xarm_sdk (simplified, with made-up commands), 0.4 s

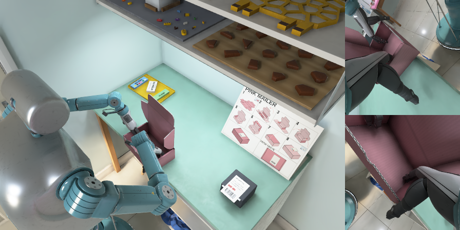R 410 -73 836, -33 -18 -93, 94 6 -34, 96, tips 15 -12 123, 21 106 124, 5 106 126. L 481 180 833, 26 16 -95, 6 98 18, 96, tips 15 12 123, 21 -98 126, 4 -106 125. Base. Camera 4 -687 1962, 46 51 -73, 73 -69 -3
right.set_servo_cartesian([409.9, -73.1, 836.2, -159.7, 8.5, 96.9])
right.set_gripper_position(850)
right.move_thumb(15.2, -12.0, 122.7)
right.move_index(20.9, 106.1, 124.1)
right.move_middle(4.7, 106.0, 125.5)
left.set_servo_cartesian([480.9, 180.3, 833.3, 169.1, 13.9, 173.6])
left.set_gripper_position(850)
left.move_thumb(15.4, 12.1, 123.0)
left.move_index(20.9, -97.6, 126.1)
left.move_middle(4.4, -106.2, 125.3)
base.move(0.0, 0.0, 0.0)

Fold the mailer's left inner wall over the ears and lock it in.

right.set_servo_cartesian([407.8, -87.4, 826.8, -157.3, 11.1, 93.9])
right.set_gripper_position(848)
right.move_thumb(15.2, -11.9, 122.7)
right.move_index(20.8, 106.1, 124.3)
right.move_middle(-13.3, 97.7, 126.2)
left.set_servo_cartesian([487.3, 183.4, 833.4, 163.1, 7.5, 172.6])
left.set_gripper_position(756)
left.move_thumb(14.8, 11.6, 123.5)
left.move_index(21.0, -88.3, 128.0)
left.move_middle(4.3, -105.8, 125.1)
base.move(-0.1, 0.0, 0.0)
